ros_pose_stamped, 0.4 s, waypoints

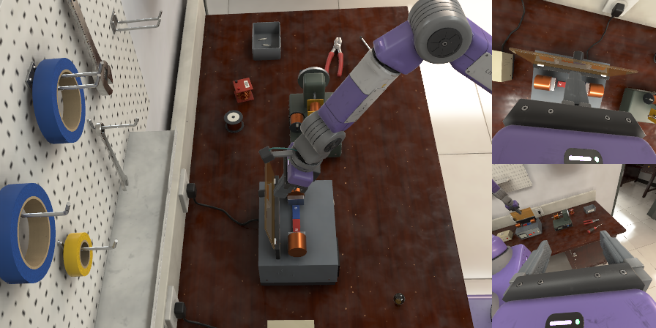R 405 -96 481, 20 92 -33, 98 -20 2, 94. L 19 708 237, 0 40 -92, 100 0 0, 0. Camera -809 678 1408, 61 8 -79, 2 -100 -8
right_pose: {position: {x: 0.4049, y: -0.0959, z: 0.4814}, orientation: {x: -0.631, y: -0.519, z: -0.452, w: 0.359}}
right_gripper: {position: 0.0940}
left_pose: {position: {x: 0.0190, y: 0.7077, z: 0.2366}, orientation: {x: -0.693, y: -0.691, z: -0.146, w: 0.145}}
left_gripper: {position: 0.0000}

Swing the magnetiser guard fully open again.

right_pose: {position: {x: 0.4047, y: -0.0972, z: 0.4815}, orientation: {x: -0.631, y: -0.518, z: -0.452, w: 0.359}}
left_pose: {position: {x: 0.0191, y: 0.6386, z: 0.2882}, orientation: {x: -0.692, y: -0.691, z: -0.149, w: 0.146}}
left_gripper: {position: 0.0545}
